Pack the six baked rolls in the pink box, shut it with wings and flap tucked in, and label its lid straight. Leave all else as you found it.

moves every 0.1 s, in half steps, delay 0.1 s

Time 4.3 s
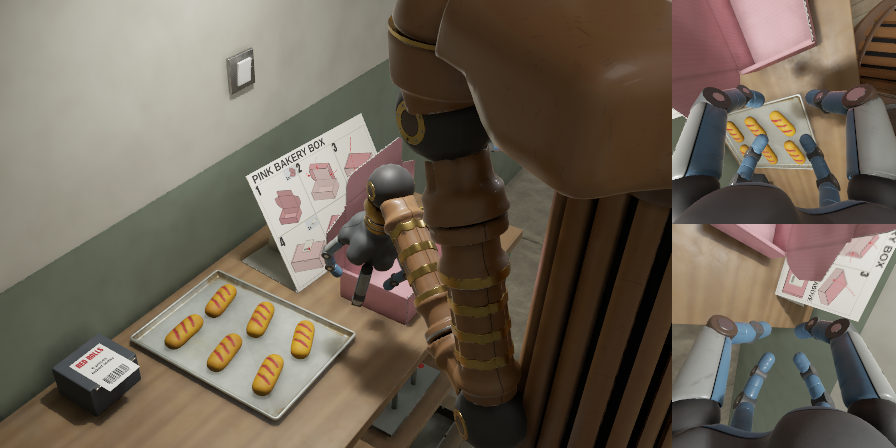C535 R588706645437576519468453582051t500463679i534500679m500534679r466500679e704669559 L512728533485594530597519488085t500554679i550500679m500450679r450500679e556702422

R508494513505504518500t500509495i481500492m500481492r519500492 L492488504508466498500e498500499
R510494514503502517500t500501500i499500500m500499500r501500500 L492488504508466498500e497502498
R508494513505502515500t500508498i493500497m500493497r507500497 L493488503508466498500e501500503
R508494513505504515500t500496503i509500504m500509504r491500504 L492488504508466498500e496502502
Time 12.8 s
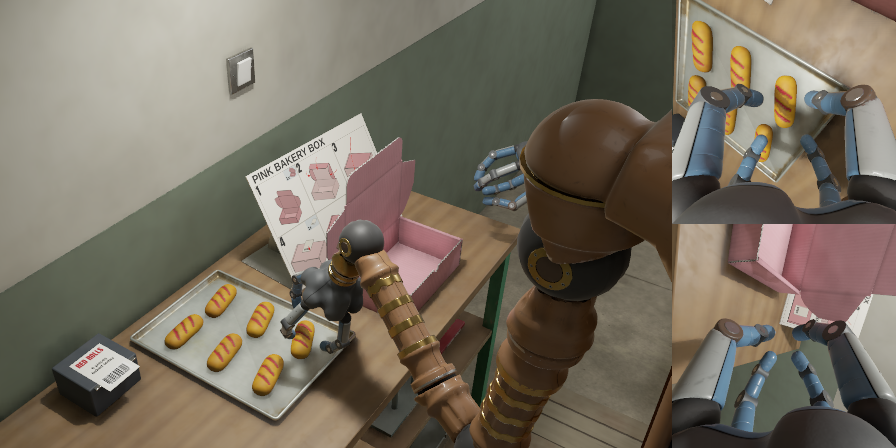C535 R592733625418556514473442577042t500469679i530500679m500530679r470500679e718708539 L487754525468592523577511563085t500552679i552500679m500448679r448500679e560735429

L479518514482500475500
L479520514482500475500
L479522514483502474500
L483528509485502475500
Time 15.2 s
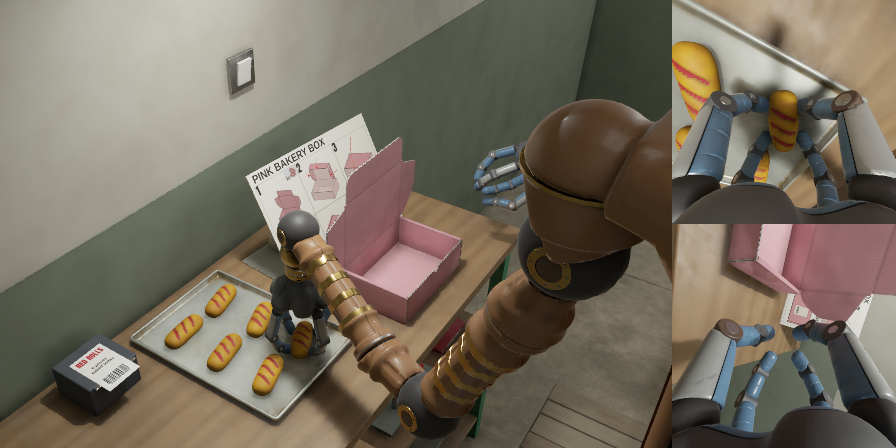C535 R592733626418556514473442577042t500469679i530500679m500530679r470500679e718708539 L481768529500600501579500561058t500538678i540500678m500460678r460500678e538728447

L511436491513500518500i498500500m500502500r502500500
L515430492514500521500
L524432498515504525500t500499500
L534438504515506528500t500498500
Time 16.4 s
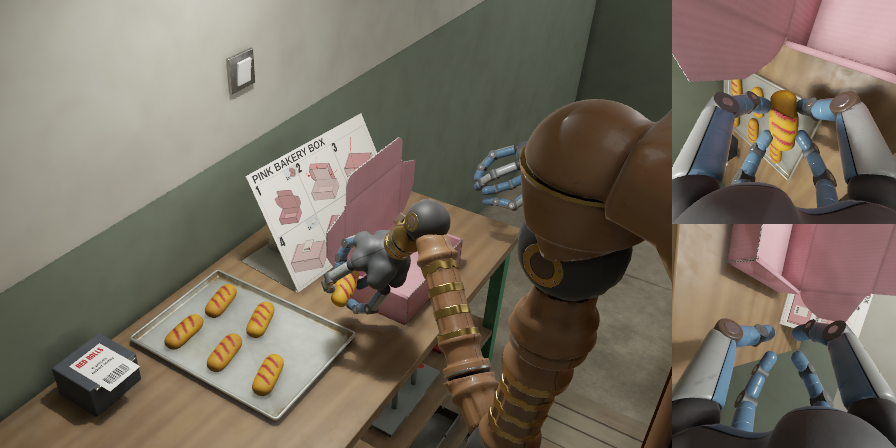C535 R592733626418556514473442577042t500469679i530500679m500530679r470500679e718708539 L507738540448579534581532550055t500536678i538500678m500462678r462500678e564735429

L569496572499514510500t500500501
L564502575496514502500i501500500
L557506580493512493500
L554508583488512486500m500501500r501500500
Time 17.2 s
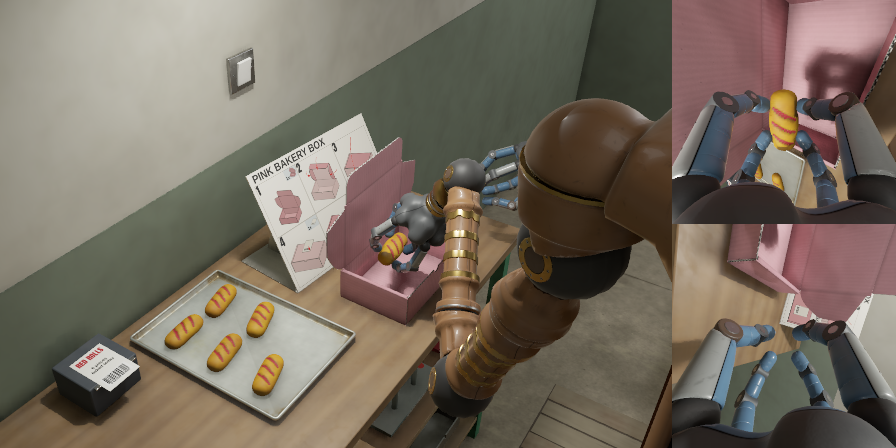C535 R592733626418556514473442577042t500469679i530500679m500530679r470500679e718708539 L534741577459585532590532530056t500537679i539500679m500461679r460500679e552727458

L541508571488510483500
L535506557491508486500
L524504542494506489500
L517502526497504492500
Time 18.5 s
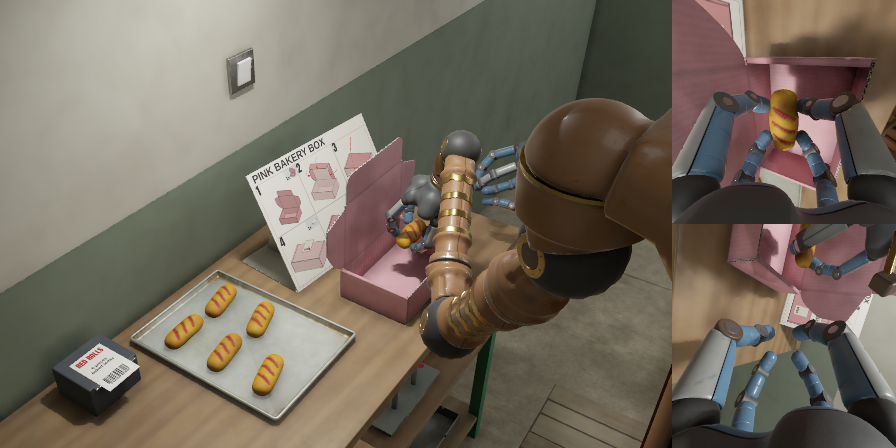C535 R592733626418556514473442577042t500469679i530500679m500530679r470500679e718708539 L544746595473593525595523520056t500537679i539500679m500461679r461500679e550715480

L486558512495500490500
L488554510497500492500
L490544507e492494506
L493536505
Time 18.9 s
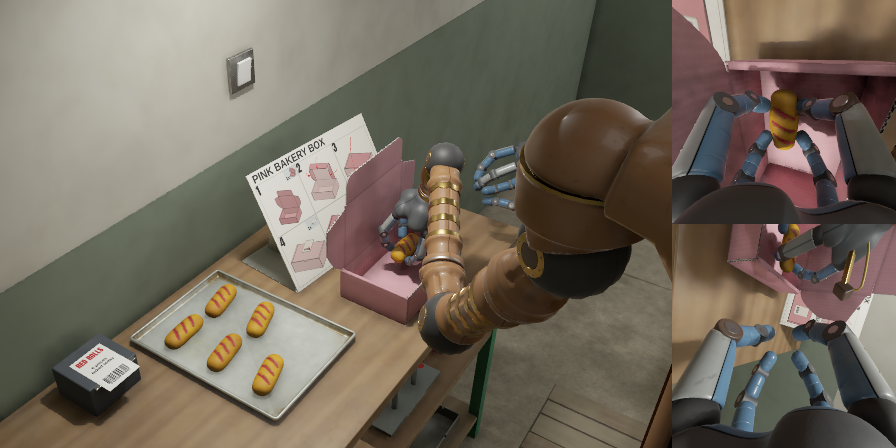C535 R592733626418556514473442577042t500469679i530500679m500530679r470500679e718708539 L542758598479595521596517520056t500537679i539500679m500461679r461500679e549714481

L492532503
L494522503
L497508500
hold
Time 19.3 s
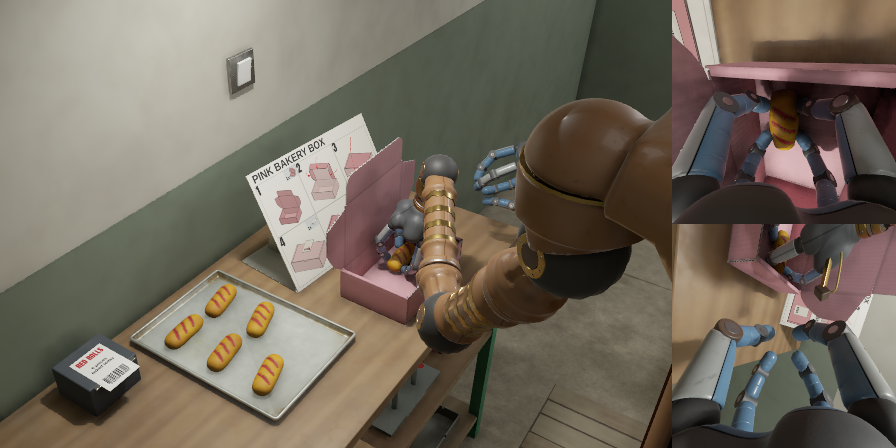C535 R592733626418556514473442577042t500469679i530500679m500530679r470500679e718708539 L540766600479595521597517520056t500537679i539500679m500461679r461500678e548713482

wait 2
Lt500500499i501500500m500499500r499500500
Lt500505499i504500500m500496500r495500500
Lt500510500i508500500m500491500r491500501
Lt500511500i509500500m500491500r490500501
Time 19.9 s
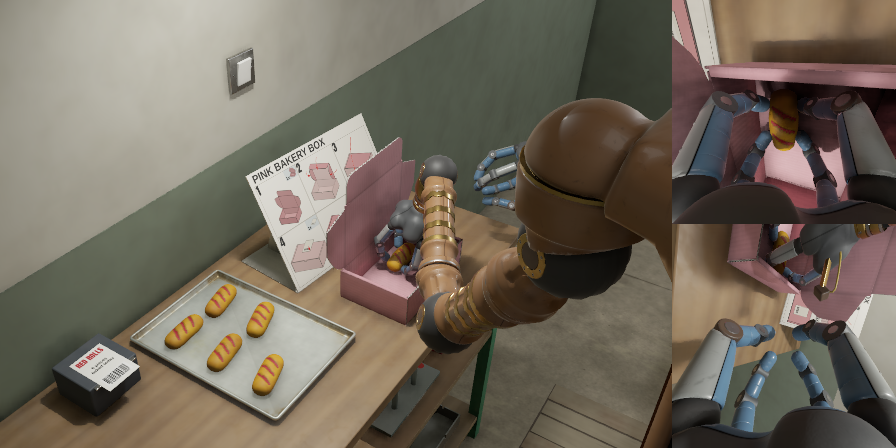C535 R592733626418556514473442577042t500469679i530500679m500530679r470500679e718708539 L540766600479595521597517520062t500540678i542500679m500459679r460500678e548713481

Lr489500501
Lt500503500r489500501
Lr490500502
Lr491501502
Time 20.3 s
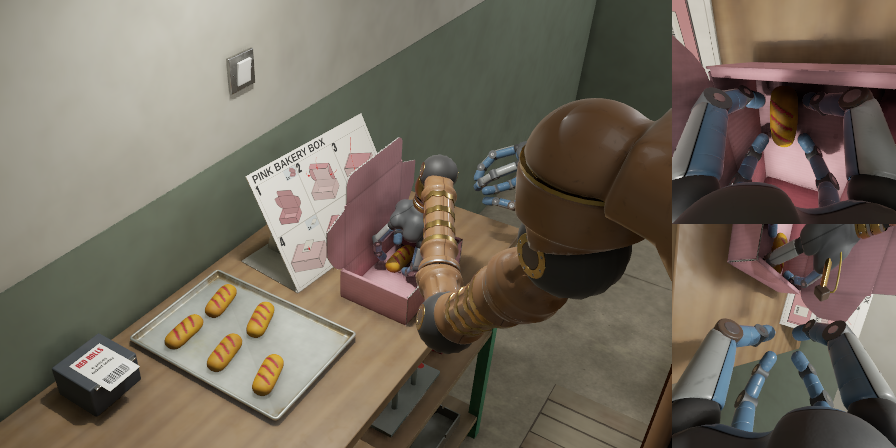C535 R592733626418556514473442577042t500469679i530500679m500530679r470500679e718708539 L540766600479595521597517520079t500549679i549500679m500451679r455500677e548713481

L501490493r491501502
L507468487r491501503
L512444484501500501500r497500501
L516426482503500506500r503500500
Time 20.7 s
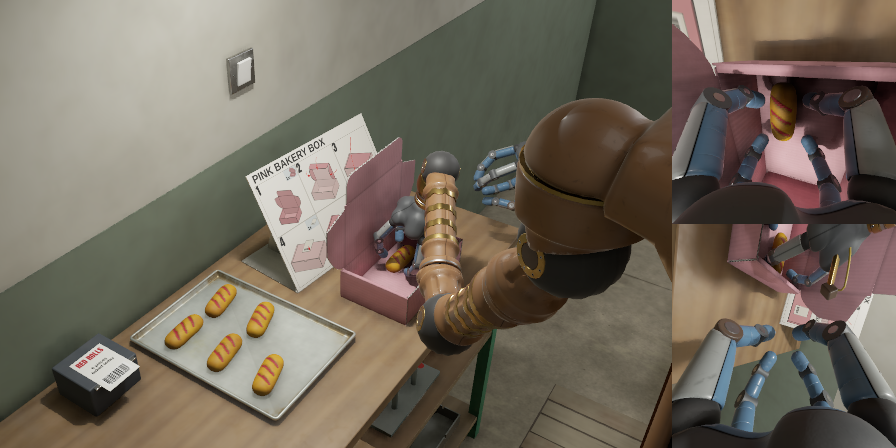C535 R591733626418556514473442577042t500469679i530500679m500530679r470500679e718708539 L541761598479595521597517519079t500549679i549500679m500451679r445500680e548714481

L512424473507500510500r505500499
L500428453509498514500
L480446433510496515500
L459470418510494515500
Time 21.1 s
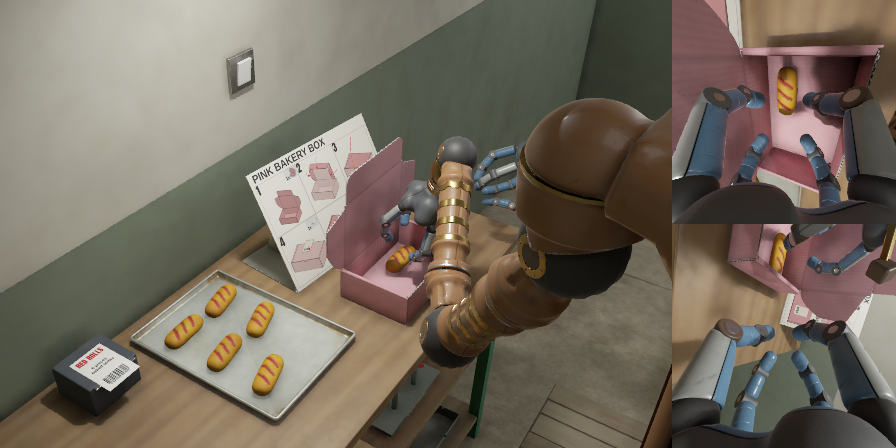C535 R592733626418556514473442577042t500469679i530500679m500530679r470500679e718708539 L542745591471592527595523521079t500549679i549500679m500451679r450500679e549717476

L446486409509494514500r501500500
L443488406509494514500
L444488407509492514500
L444490407509492514500
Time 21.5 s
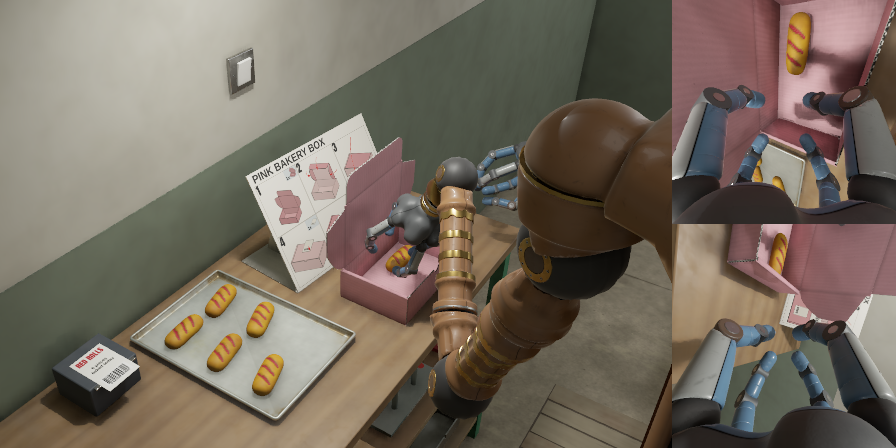C535 R591733626418556514473442577042t500469679i530500679m500530679r470500679e718708539 L531741571461586533591530527079t500549679i549500679m500451679r450500679e552727457

L443490406509492514500
L443490406509492514500
L443490406510494515500
L443490406510494515500
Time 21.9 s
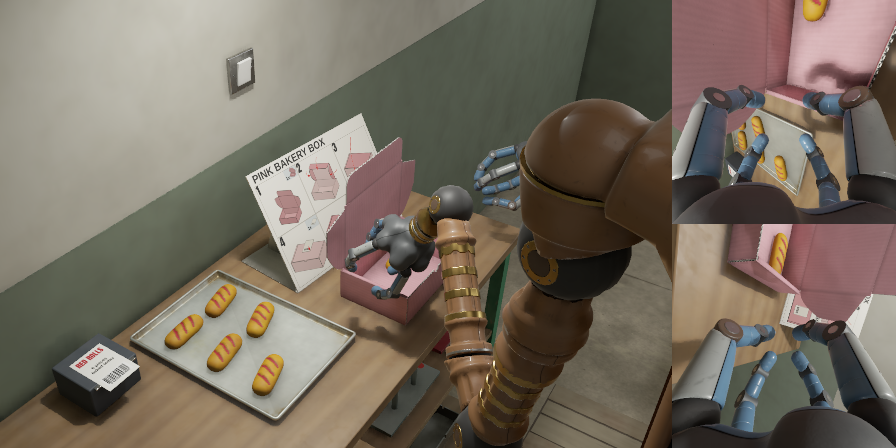C535 R592733626418556514473442577042t500469679i530500679m500530679r470500679e718708539 L518739551452579538587536534079t500549679i549500679m500451679r451500679e561734437

L440492406509492511500
R500498497 L437498409506490508500
L434504412504490504500
L430510416503490500500
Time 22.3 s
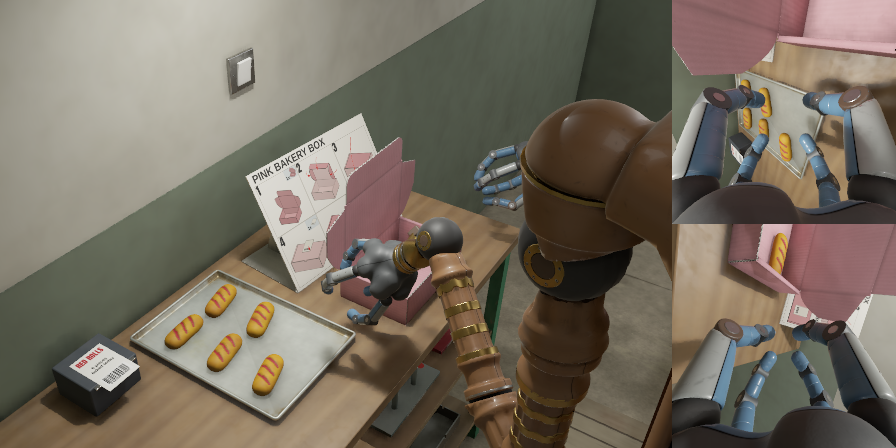C535 R592733626418556514473442577042t500469679i530500679m500530679r470500679e718708539 L505738531445574540582539541079t500549679i549500679m500451679r451500679e573736418

L426518421500490492500
L425526425497490486500
L422532434494490480500
L421536438491488475500
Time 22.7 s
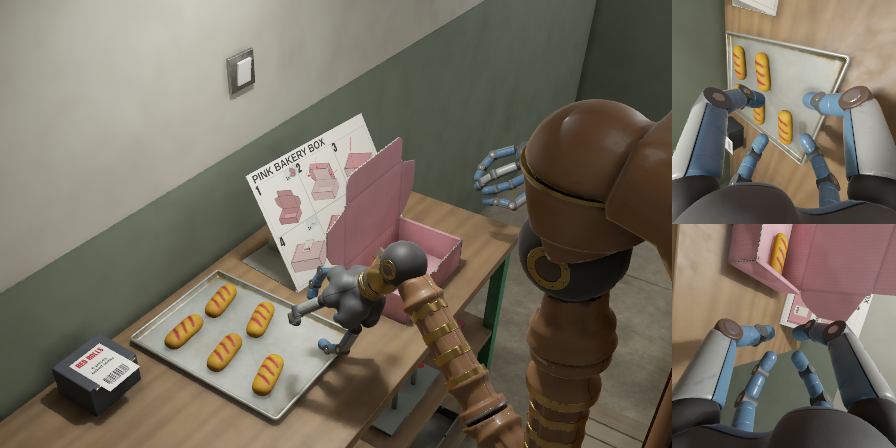C535 R592733626418556514473442577042t500469679i530500679m500530679r470500679e718708539 L491742516447577536582534546079t500549679i549500679m500451679r451500679e577736412

L424536444491490475500
L434532453491492478500
L450524462492492482500
L466516472495494487500
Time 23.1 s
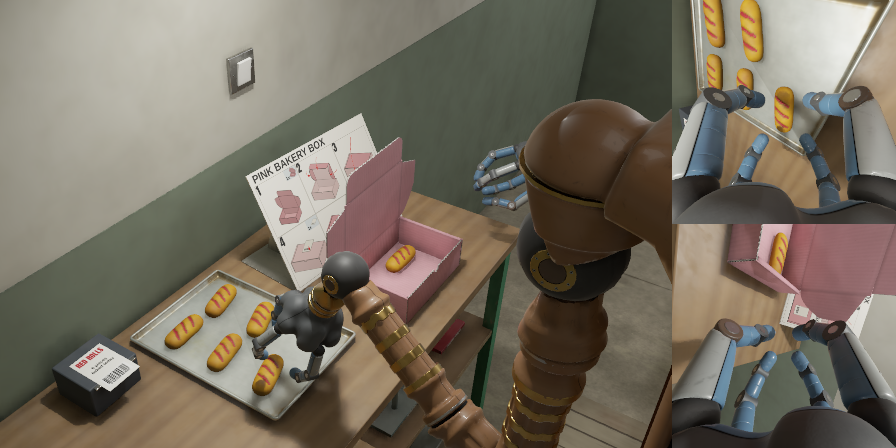C535 R592733626418556514473442577042t500469679i530500679m500530679r470500679e718708539 L474751503462588527584521550079t500549679i549500679m500451679r451500679e569736419

L481510482497496492500
L491504492
hold
hold
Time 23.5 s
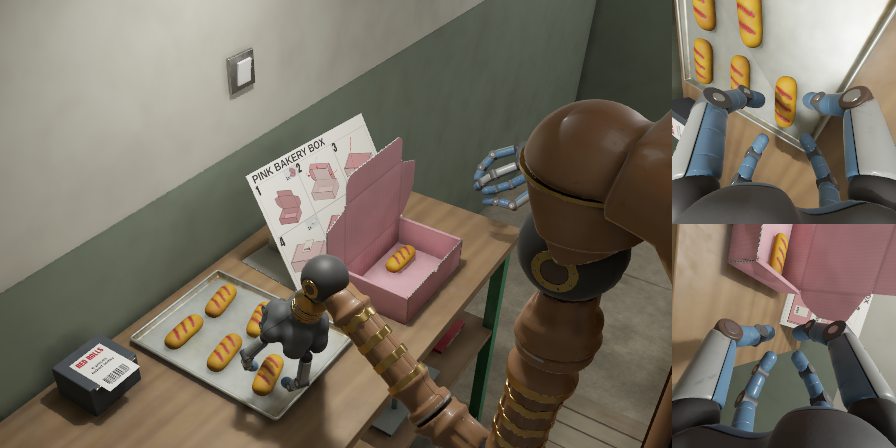C535 R592733626418556514473442577042t500469679i530500679m500530679r470500679e718708539 L470753500466591524584518552079t500549679i549500679m500451679r451500679e564736421

L492506503494500492500t500503500i503500500m500497500r497500500
L483514509487502482500
L478518512482502475500i502500500
L478520512481502474500
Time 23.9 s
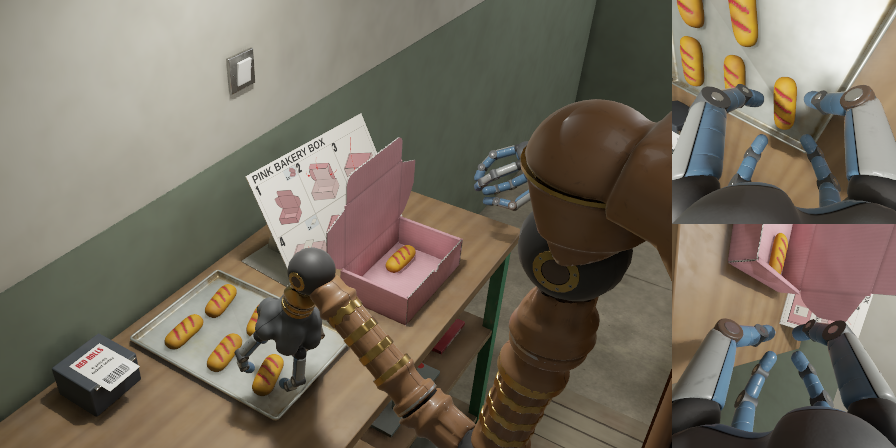C535 R592733626418556514473442577042t500469679i530500679m500530679r470500679e718708539 L468755501474595518585514550084t500552679i552500679m500448679r448500679e558735425

L481522512481502474500
L482526511482500475500e429478541
L489530506488500481500
L494536500491500486500
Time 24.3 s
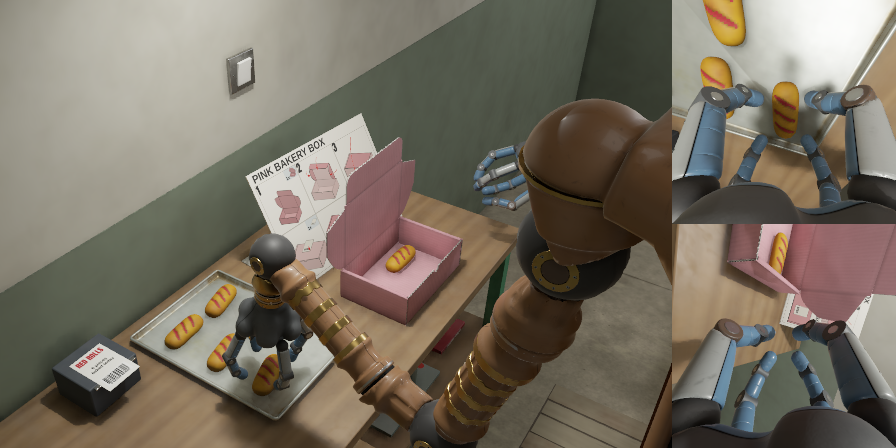C535 R592733626418556514473442577042t500469679i530500679m500530679r470500679e718708539 L464761504493600504587504549085t500552679i552500679m500448679r448500679e543731436

L499534499494500492500
L499526499497500494500
L500514500498500496500
hold
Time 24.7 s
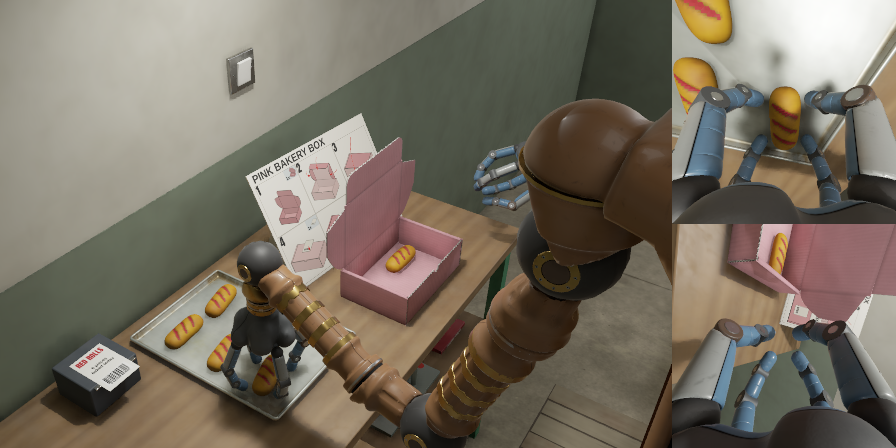C535 R592733626418556514473442577042t500469679i530500679m500530679r470500679e718708539 L464768504500600500587500548085t500552679i552500679m500448679r448500679e539730438

L500504497
hold
Lt500497500i498500500m500502500r503500500
Lt500492500i492500500m500508500r508500500
Lt500488500i489500500m500511500r512500500
Lt500497500i497500500m500503500r503500500
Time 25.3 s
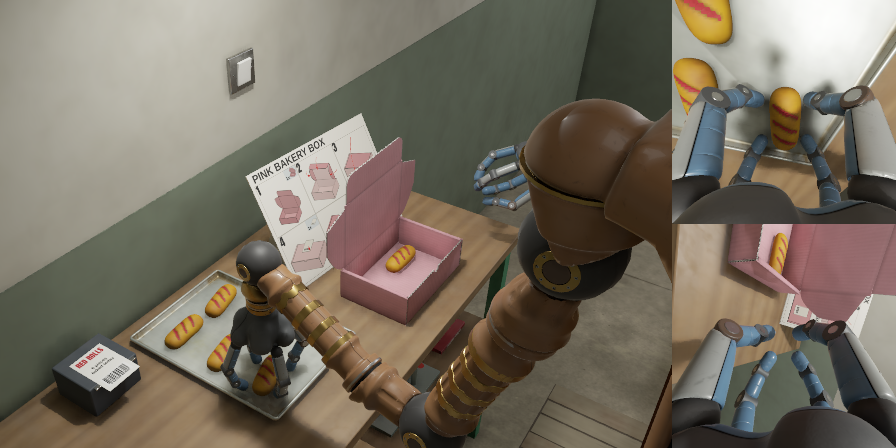C535 R592733626418556514473442577042t500469679i530500679m500530679r470500679e718708539 L464768504500600500587500549079t500549679i549500678m500450679r450500679e538730438

Lt500497499i496500499m500505499r505500499
Lt500497499i496500499m500505499r504500499
hold
hold
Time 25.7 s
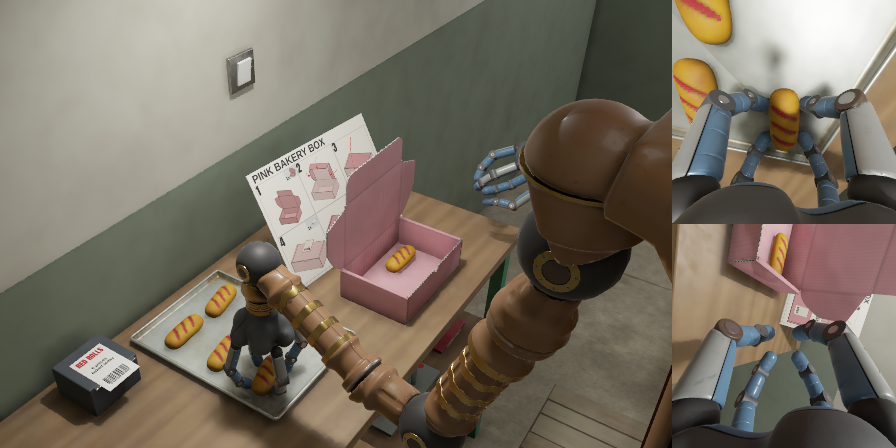C535 R592733626418556514473442577042t500469679i530500679m500530679r470500679e718708539 L464768504500600500587500548065t500542678i542500678m500458678r458500678e538730438

Lr502500500
hold
Lt500499500
L500498497501500501500i498500500r502500500
L504478496505500507500t500498500m500501500
L507454493509500514500
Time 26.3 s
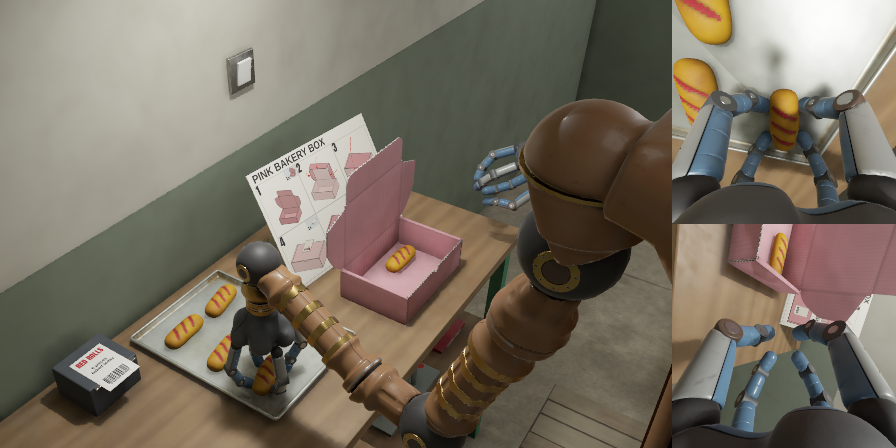C535 R592733626418556514473442577042t500469679i530500679m500530679r470500679e718708539 L464768504499600500587500549061t500540678i540500678m500460678r460500678e539730438

L510436493513500518500i498500500m500502500r502500500
L514430494515500519500t500498500
L524432500515502525500m500502500
L537440510515504528500i498500499m500502499r503500499
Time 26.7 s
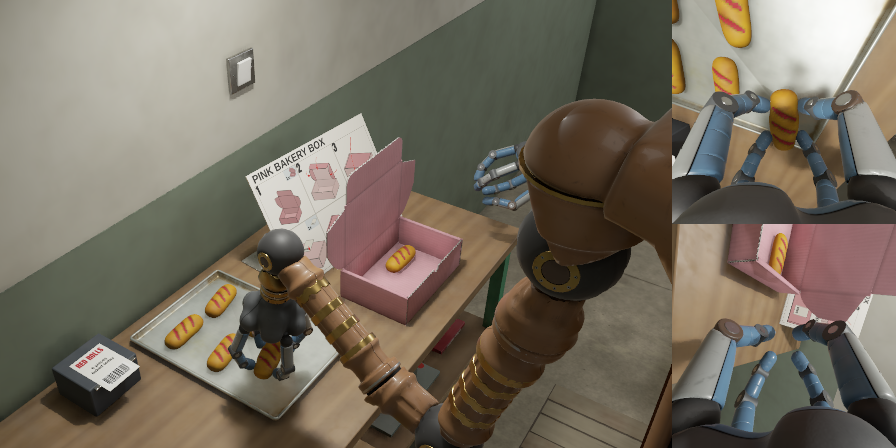C535 R592733626418556514473442577042t500469679i530500679m500530679r470500679e718708539 L467753503485598511587508549058t500538678i539500678m500461678r461500678e545732434

L550452519515506528500t500498499i497500499m500503499
L561464529515508531500
L566474531515510531500t500498500m500502500
L571476535514510529500
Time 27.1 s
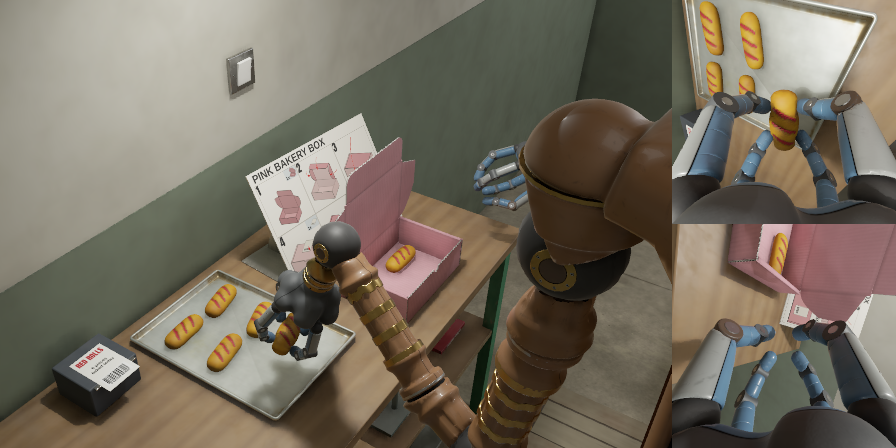C535 R592733626418556514473442577042t500469679i530500679m500530679r470500679e718708539 L478743509464590523586522546055t500537678i537500677m500463677r462501678e558735427

L575478542514510529500
L578482548512510528500
L577486558509510522500i499500500
L575490566503510517500i500500501m500500501r501499500
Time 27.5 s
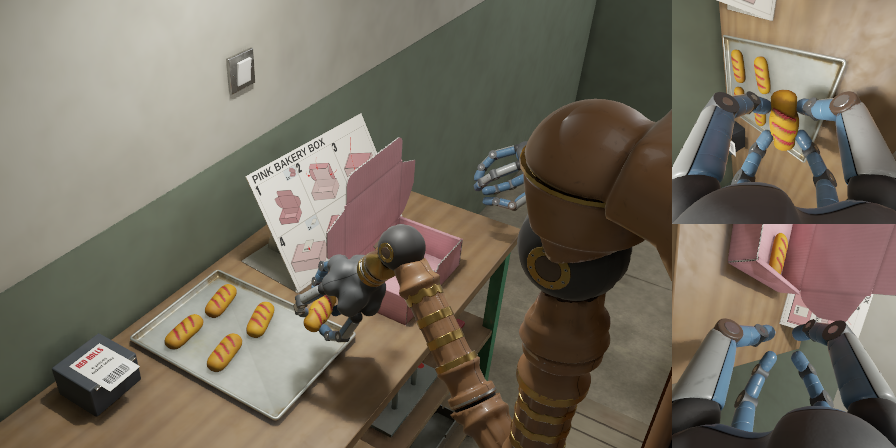C535 R592733626418556514473442577042t500469679i530500679m500530679r470500679e718708539 L494738520448579534583536542054t500537678i537500677m500463678r462501678e572736418

L569498572499508510500t500501500r500499501
L564502575496506502500
L560506580490506493500
L554508583487506488500t500499500
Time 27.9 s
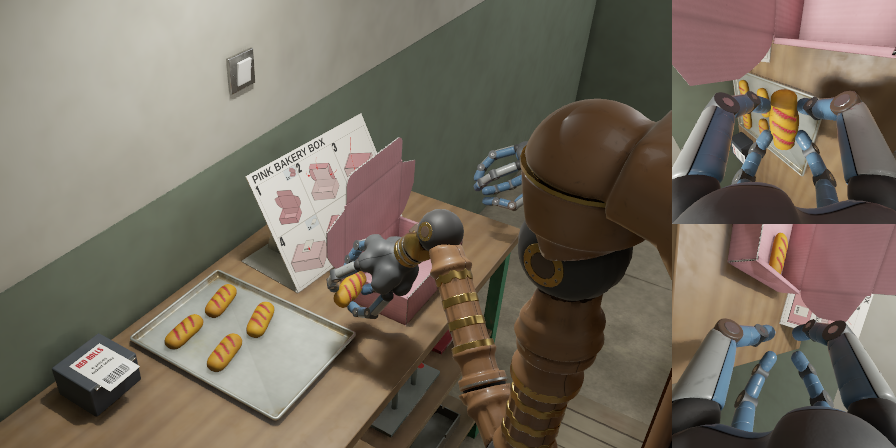C535 R592733626418556514473442577042t500469679i530500679m500530679r470500679e718708539 L509738537446577535583542537056t500538678i538500679m500462679r461500679e570736423

L550510584485506486500m500500499
L550512584484506485500
L550512584482504484500
L549512583484504482500e449460605
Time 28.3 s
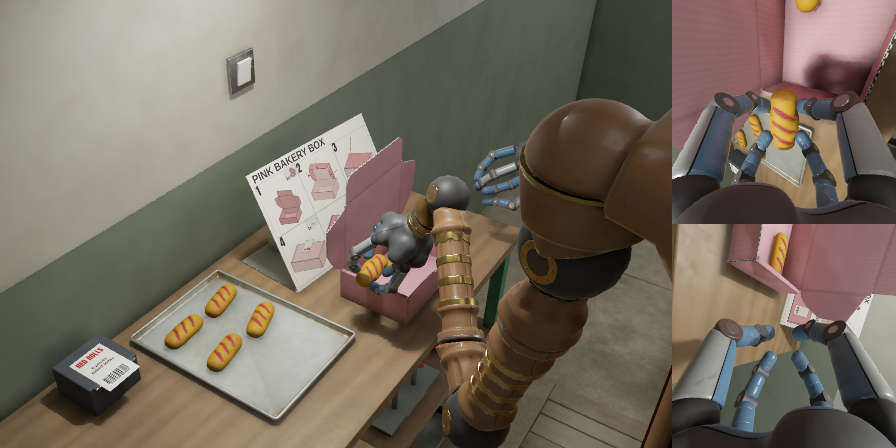C535 R592733626418556514473442577042t500469679i530500679m500530679r470500679e718708539 L519741555454584528587538530056t500537679i538500679m500462678r461500679e557732443

L542510572487504485500e461460589
L532506557490504488500
L526504540492504488500
L515502525495502490500
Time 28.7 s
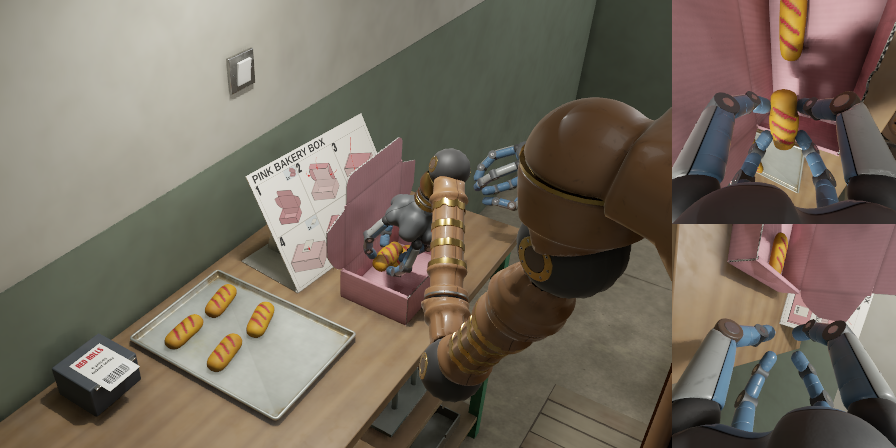C535 R592733626418556514473442577042t500469679i530500679m500530679r470500679e718708539 L530744572463591518592532523056t500537679i538500679m500462678r461500679e549724463

L507500510498502496500
L501498501
hold
hold
L492522500498500496500
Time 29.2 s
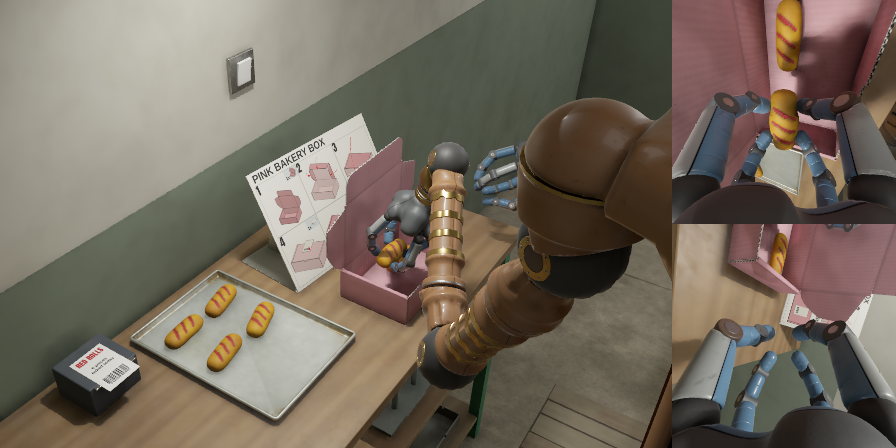C535 R592733626418556514473442577042t500469679i530500679m500530679r470500679e718708539 L532744575466592517593530522056t500537679i538500679m500462678r461500679e548721468

L483548503495500490500
L479558508494500489500
L479558508495500490500
L482550505
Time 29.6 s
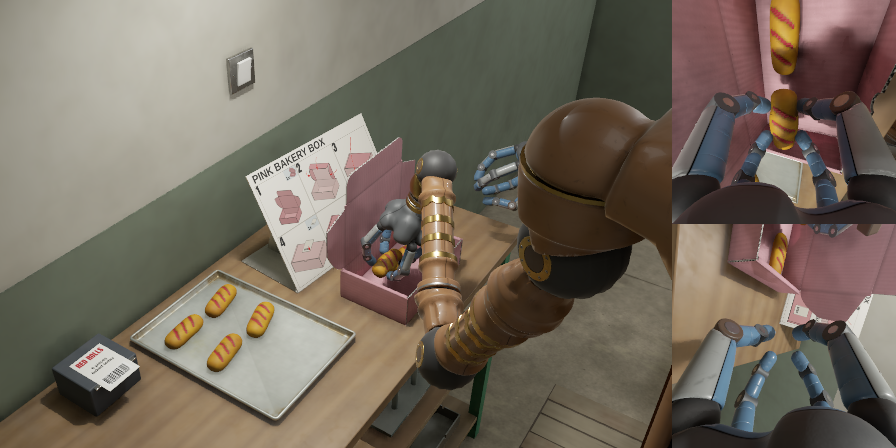C535 R592733626418556514473442577042t500469679i530500679m500530679r470500679e718708539 L529753576471595513594526521056t500537679i538500679m500462678r461500679e547721468

L487542502
L489534500
L490528499
L494514500
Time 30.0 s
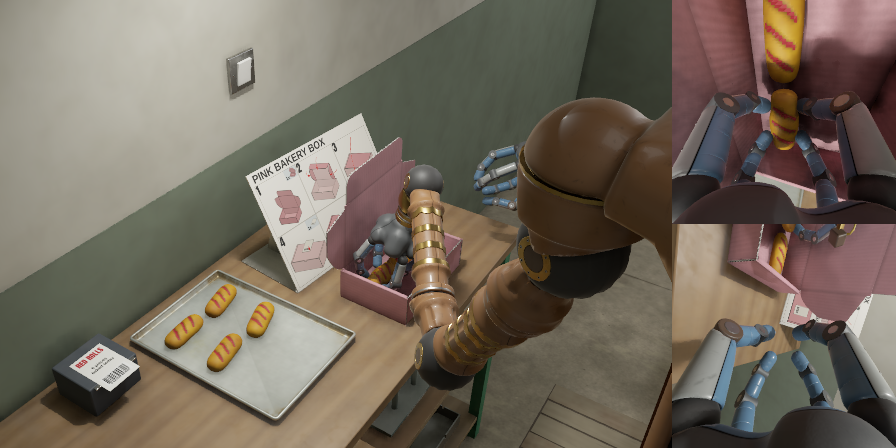C535 R592733626418556514473442577042t500469679i530500679m500530679r470500679e718708539 L526764578473596512595524521056t500537679i538500679m500462678r461500679e547722467

L499504499
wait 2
Li501500500m500500501
Lt500504501i503500500m500497501r498500500
Lt500509501i507500500m500493500r493500500
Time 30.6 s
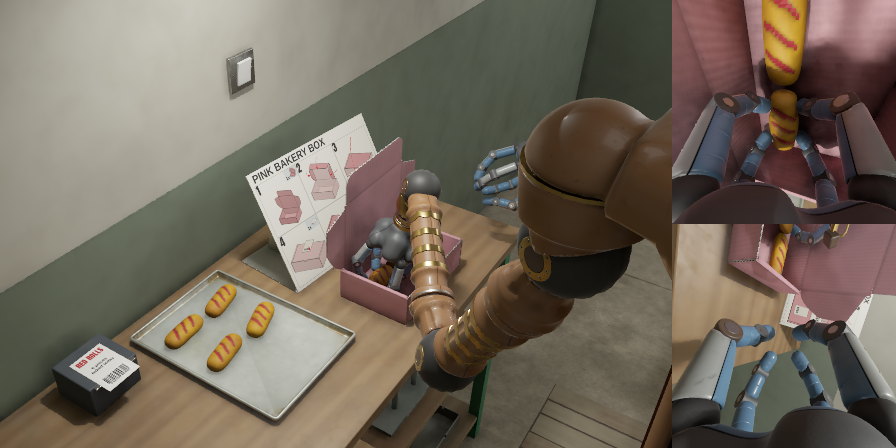C535 R592733626418556514473442577042t500469679i530500679m500530679r470500679e718708539 L525766578473596513595524521055t500536678i538500679m500461678r461500679e547722467

Lt500512501i510500500m500491500r490500500
Lt500513501m500492500
Lt500512501
Lt500511502
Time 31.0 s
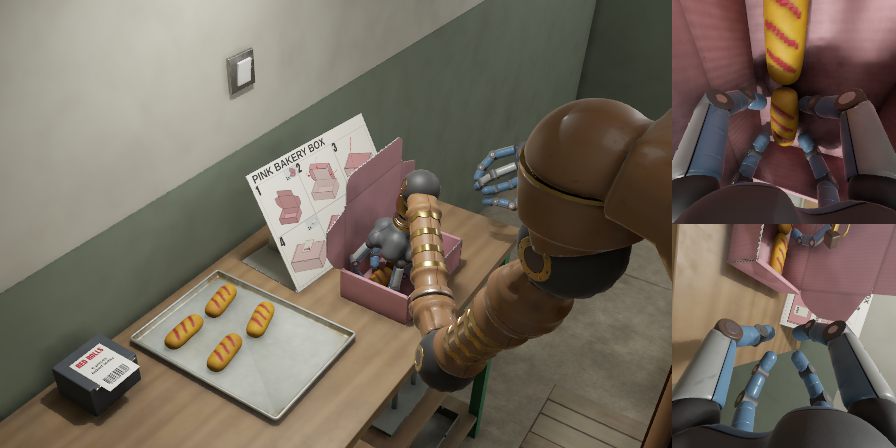C535 R592733626418556514473442577042t500469679i530500679m500530679r470500679e718708539 L525766578473595513595524521071t500543677i547500679m500453679r453500679e547722467

Lt500510502
L501498496t500510503
L507480495t500510503i502500501
L512460492499500501500t500508502i501500500
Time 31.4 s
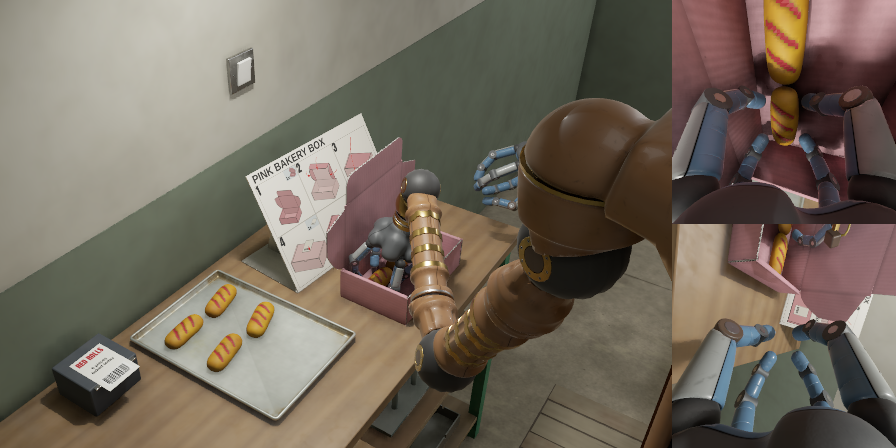C535 R592733626418556514473442577042t500469679i530500679m500530679r470500679e718708539 L525765578473596513595524521079t500549678i549500679m500451679r451500679e547722467

L518440489502500504500t500499500
L519430485505500507500t500495499
L514426473509500511500t500494499e500506492
L503428459513498518500
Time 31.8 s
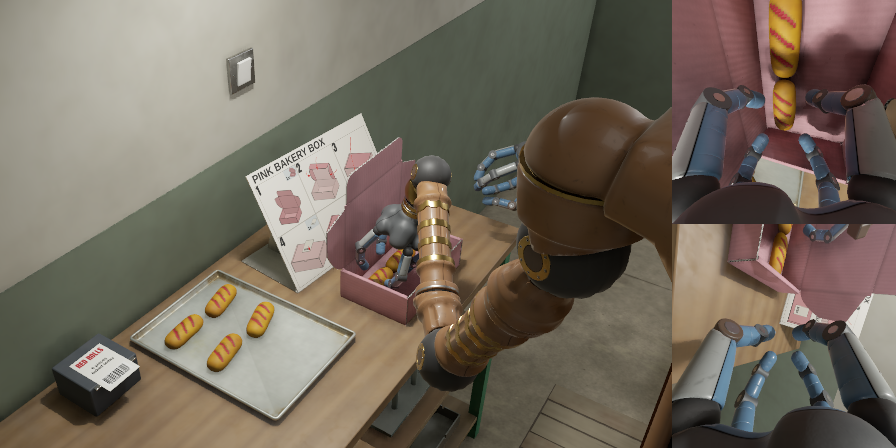C535 R592733626418556514473442577042t500469679i530500679m500530679r470500679e718708539 L529754576471595515594526521083t500553680i549500679m500451679r451500679e548722467

L481448436518494519500
L461470418521494519500
L450480410522494520500
L447482410522492520500
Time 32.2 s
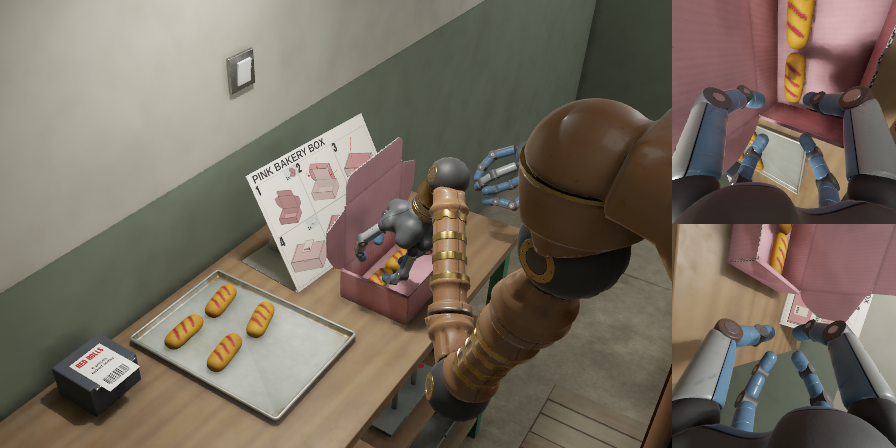C535 R592733626418556514473442577042t500469679i530500679m500530679r470500679e718708539 L526742566460588524590534527080t500550679i549500679m500451679r451500679e552729453

L443486414521492519500
L437488420520492516500
L428492428516492512500
L417498437512492508500
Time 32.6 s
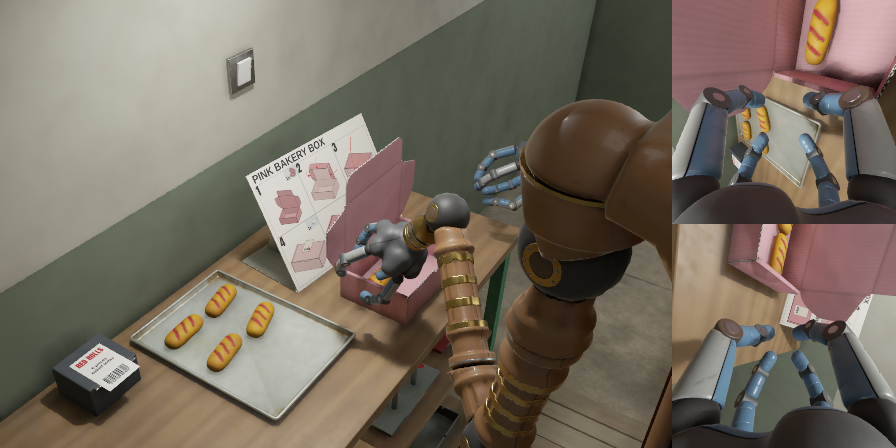C535 R592733626418556514473442577042t500469679i530500679m500530679r470500679e718708539 L512737546447576537583540538080t500550679i549500679m500451679r451500679e565735430

L408504453508492500500
L403510470504490493500
L400516484500490489500
L401520493495492485500
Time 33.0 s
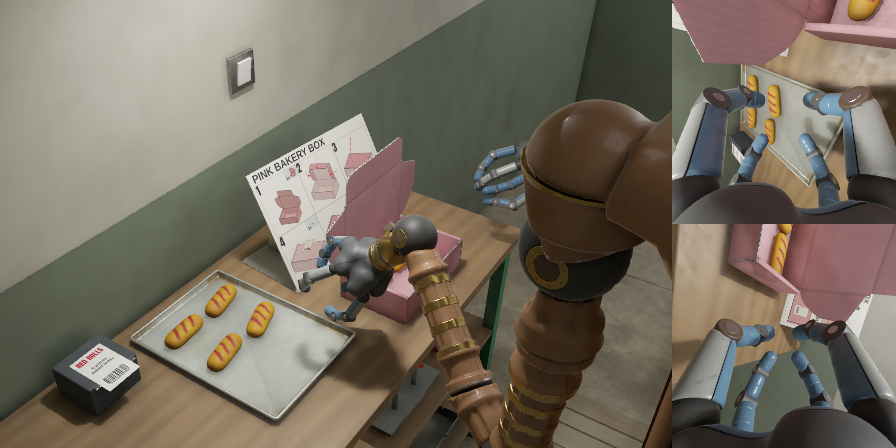C535 R592733626418556514473442577042t500469679i530500679m500530679r470500679e718708539 L492738536444574539581537546080t500550679i549500679m500451679r451500679e567736424

L404528504493492478500
L413534512493490475500
L431536518492490476500
L450536522491492478500
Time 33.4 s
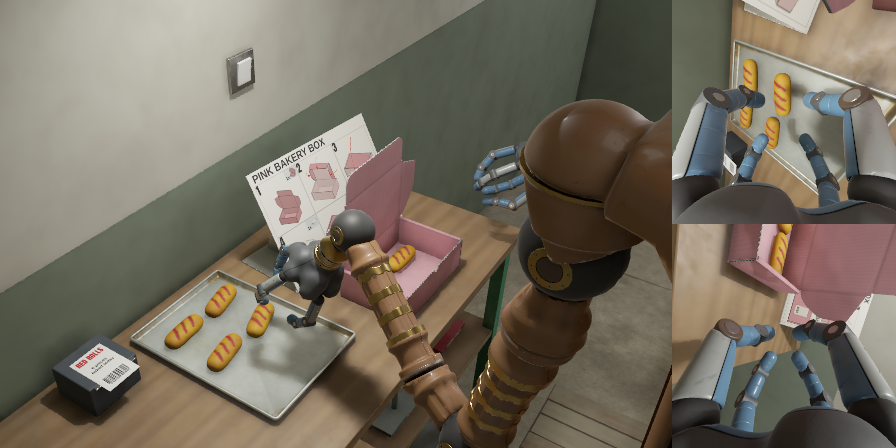C535 R592733626418556514473442577042t500469679i530500679m500530679r470500679e718708539 L471745537454583532582526550080t500550679i549500679m500451679r451500679e552734435

L467528518492494482500
L478518512495496487500
L490508505
hold
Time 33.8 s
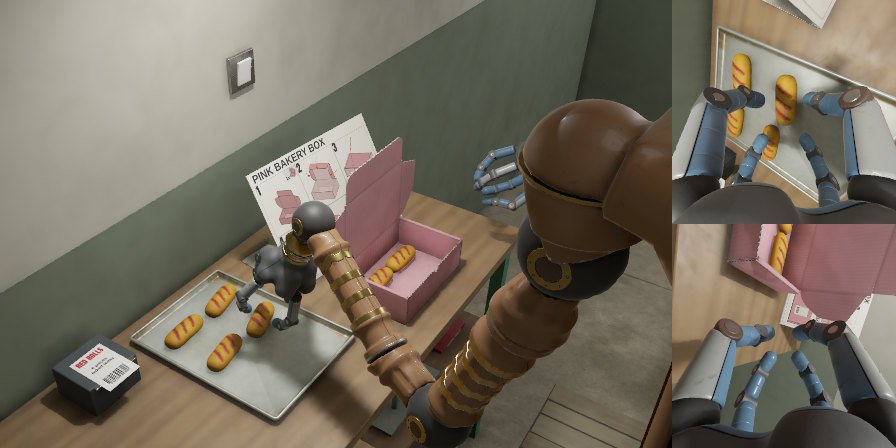C535 R592733626418556514473442577042t500469679i530500679m500530679r470500679e718708539 L463752541465591524583518553080t500550679i549500679m500451679r451500679e541729444

L500498497
hold
L497500500499500499500t500502500i503500500m500497500r497500500
L492508503493500490500
